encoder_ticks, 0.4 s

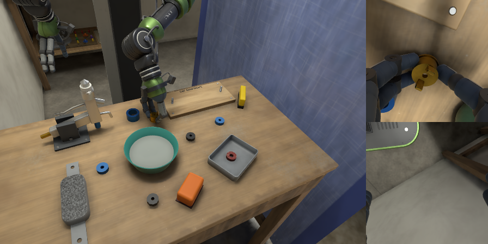R joints 0 -42 122 0 -110 0, 155 -221 106, 18 0 -98, 98 0 18, 126, tips 0 -75 146, 12 74 147, -12 74 147. L joints -31 -17 93 -41 -66 -97, 350 136 26, 0 0 -100, 78 62 0, 19, tips 0 18 144, 12 -17 146, -12 -18 146. Torso joints 816. Camera 923 180 563, -71 6 -70, 3 100 6
2044,1565,3440,2049,800,2053,126,0,-75,146,12,74,147,-12,74,147,1697,1856,3106,1583,1294,947,19,0,18,144,12,-17,146,-12,-18,146,816

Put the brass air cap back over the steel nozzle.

2045,1565,3440,2049,800,2052,126,0,-75,146,12,74,147,-12,74,147,1688,1829,3310,1613,1138,855,4,0,5,140,12,-7,143,-12,-8,143,816
